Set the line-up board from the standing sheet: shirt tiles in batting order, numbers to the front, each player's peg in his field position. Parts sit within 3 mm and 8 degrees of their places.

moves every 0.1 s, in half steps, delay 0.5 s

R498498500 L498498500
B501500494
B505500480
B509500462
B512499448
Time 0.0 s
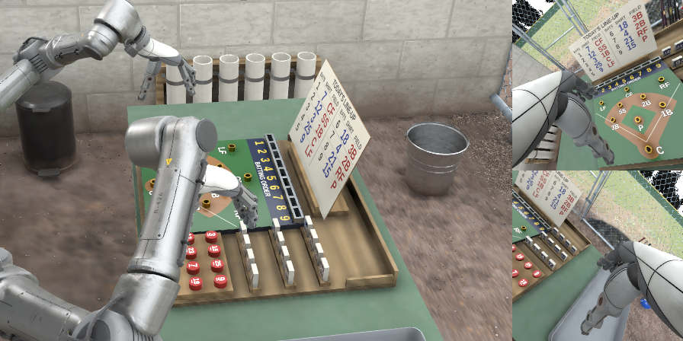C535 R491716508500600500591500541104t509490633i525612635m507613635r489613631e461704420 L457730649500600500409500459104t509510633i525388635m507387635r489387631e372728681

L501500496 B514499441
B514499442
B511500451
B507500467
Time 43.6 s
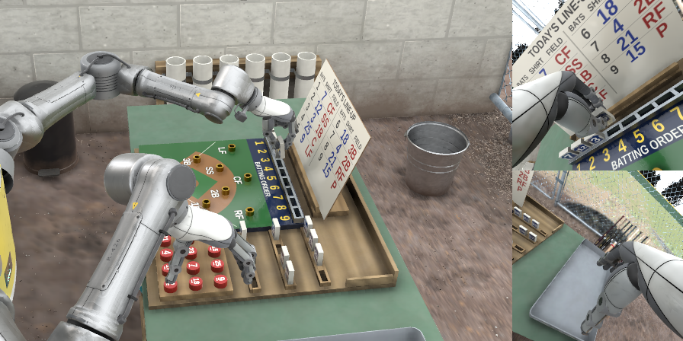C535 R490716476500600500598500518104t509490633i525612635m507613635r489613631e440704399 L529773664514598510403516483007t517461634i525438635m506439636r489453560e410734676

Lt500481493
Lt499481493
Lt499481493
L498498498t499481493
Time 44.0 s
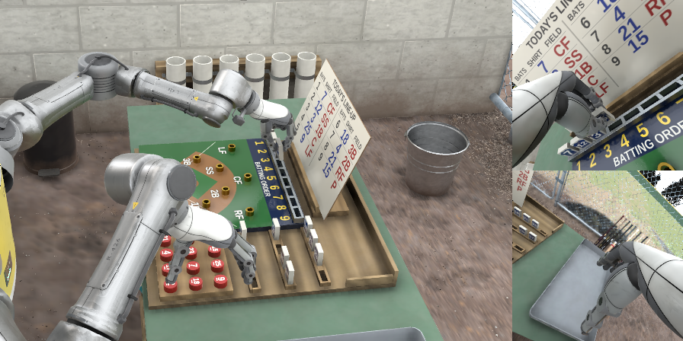C535 R490716476500600500598500518104t509490633i525612635m507613635r489613631e440704399 L529776665515598511403517483007t517461634i525438635m506439636r489453560e410735676

L500498498t499481493
Lt499481493
L498498498t499481493
Lt499481493
Lt499481493
L498498498502504498500t499481493
L496502499505510495500t499481493m500511494
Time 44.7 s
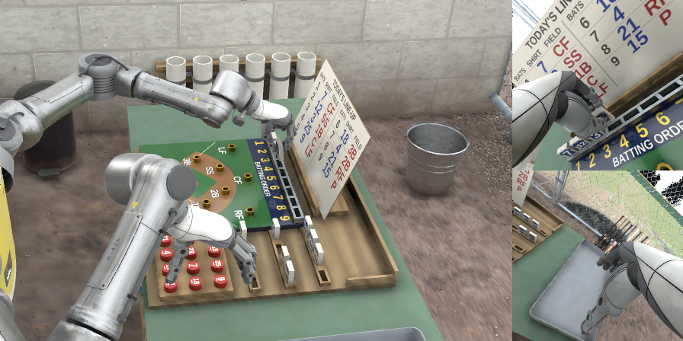C535 R490716476500600500598500518104t509490633i525612635m507613635r489613631e440704399 L529776665515598511403517483007t517461634i525438635m506439636r489453560e410735676

L496510501505512493500t499481493
L496518501t499481493
L496520499t499481493
L497514496t499481493m498511495
L497506494498500502500t499481493
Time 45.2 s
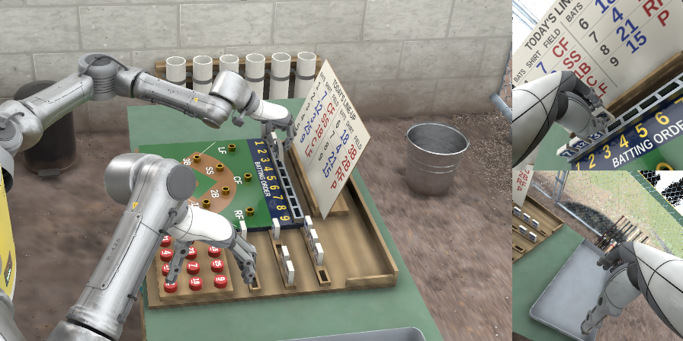C535 R490716476500600500598500518104t509490633i525612635m507613635r489613631e440704399 L529776665517598512403519487007t517461634i525438635m507439635r489453560e409736677

L495502495t499481493
L498502498495500509500t498481493
L505504505487500518500t498481493
L509510507485500520500t498481493
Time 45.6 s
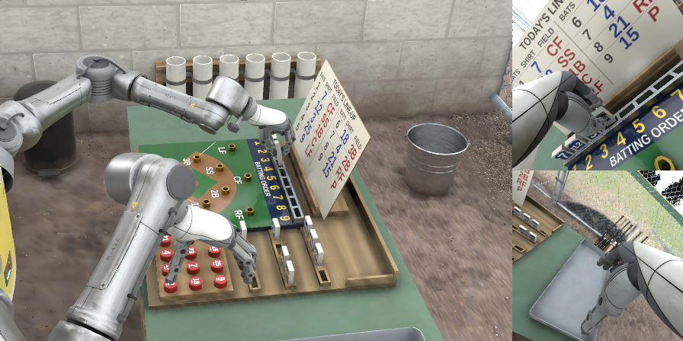C535 R490716476500600500598500518104t509490633i525612635m507613635r489613631e440704399 L529780665519597513403521490007t517461634i525438635m507439635r489453560e408738677

L509518505486500516500t498481493
L505514503492500511500t498481493
L500504502t498481493
Lt498481493
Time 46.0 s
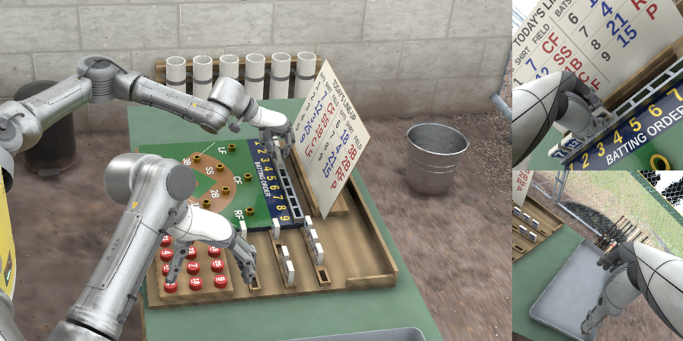C535 R490716476500600500598500518104t509490633i525612635m507613635r489613631e440704399 L529781665512599508402513489007t517461634i525438635m506439635r489453560e410737676

Lt498481493
Lt498481493
L498500500t499490497i499505498m500506498
L498502500t500501500i500501500m500501500
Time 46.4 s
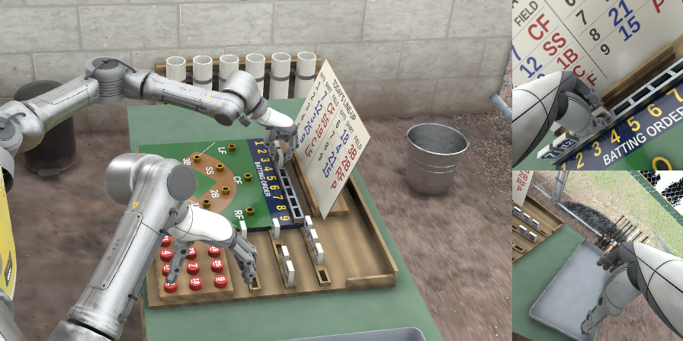C535 R490716476500600500598500518104t509490633i525612635m507613635r489613631e440704399 L530784665503600501401503488007t517461634i525438635m506439635r489453560e415736674

Li500499500m500499500
hold
L498500500t500500499i500499500m500499500
Lt500501500i500499500m500499500
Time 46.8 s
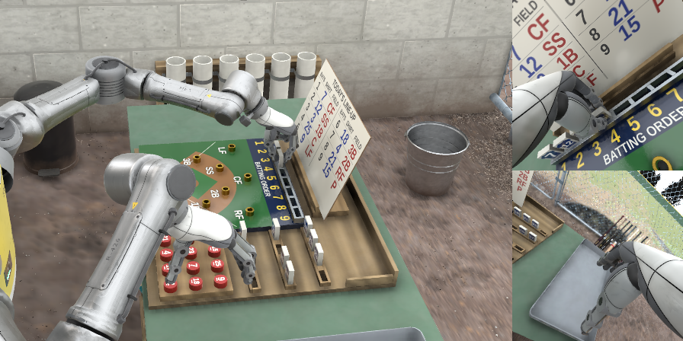C535 R490716476500600500598500518104t509490633i525612635m507613635r489613631e440704399 L530784665504600501401504488007t517462634i525438635m506439635r489453560e415736674

Lt499504500i500495500m500495500
Lt499506500i500494500m500493499r500502505
Lt499504500i500496500
L498494498t500501500r500501506
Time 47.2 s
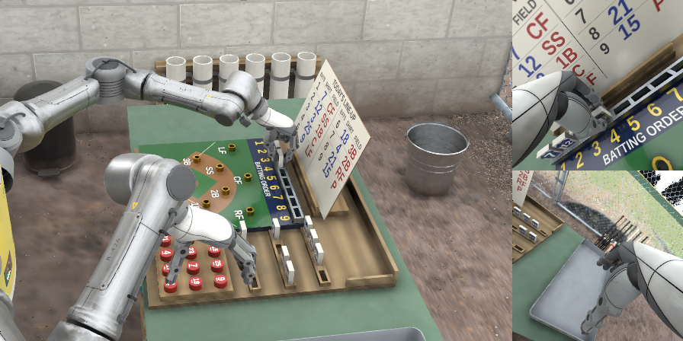C535 R490716476500600500598500518104t509490633i525612635m507613635r489613631e440704399 L530785665503600501401504488010t516464634i525436635m506437636r489453560e415737674

L498482498r500501506
L498468498
L497448494500498500500r500501503
L497440480e509470495
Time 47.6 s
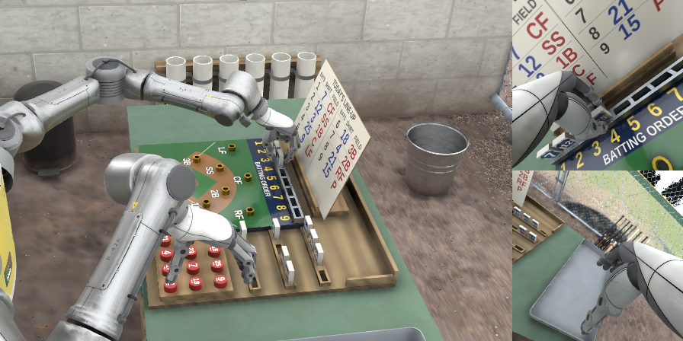C535 R490716476500600500598500518104t509490633i525612635m507613635r489613631e440704399 L530785665503600501401504488022t515469634i525431635m506431635r489455564e415737674

L495456442500498502500e513474492
L492480408
L492496392500498502500
L494500392
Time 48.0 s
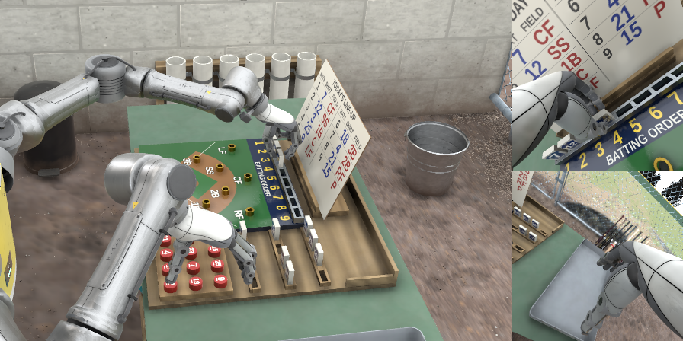C535 R490716476500600500598500518104t509490633i525612635m507613635r489613631e440704399 L530779665504600501401504488022t515468634i525431635m506430635r489456570e415734674

L492504392498498502500
L492504392
L492504392
L492506392498498500500e544506467
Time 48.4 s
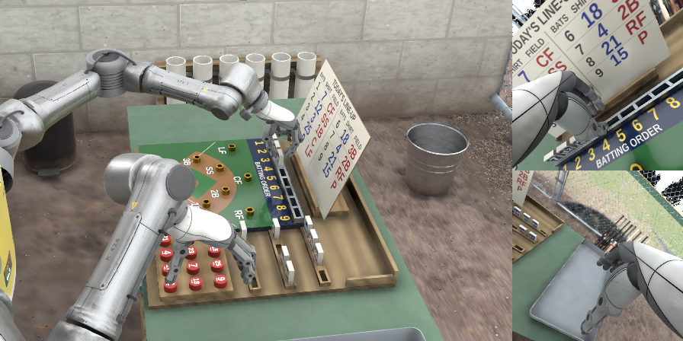C535 R490716476500600500598500518104t509490633i525612635m507613635r489613631e440704399 L529773649503600501401503486022t515468634i525431635m506430635r489456571e418731672

L492504396498498502500e547504463
Re504502501 L492502404500498502500
L493504414
L493502430498498500500
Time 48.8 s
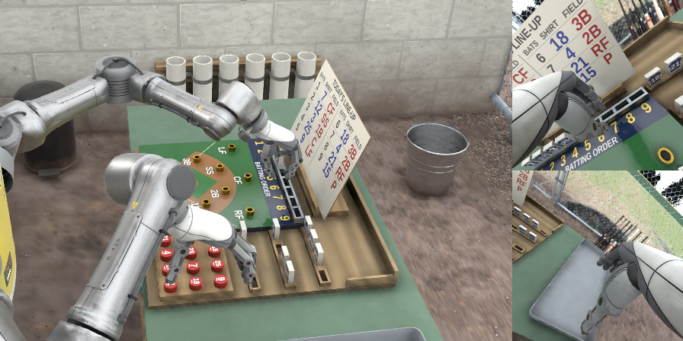C535 R490716476500600500598500518104t509490633i525612635m507613635r489613631e440704399 L528774626502600501401502485022t515468634i525431635m506430635r489456571e425734667

L494508446
L496508460
L496510476500498502500
L496508488
